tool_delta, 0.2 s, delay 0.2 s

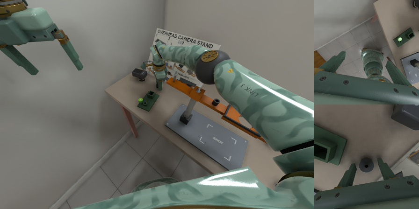R 12 451 504, 1 100 0, -20 0 98, 58. L -286 170 264, 0 100 0, 98 0 19, 110. Base. Camera 470, 0 79 61, 100 0 0

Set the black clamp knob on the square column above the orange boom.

R500500500500500500455 L500500500 B500500500
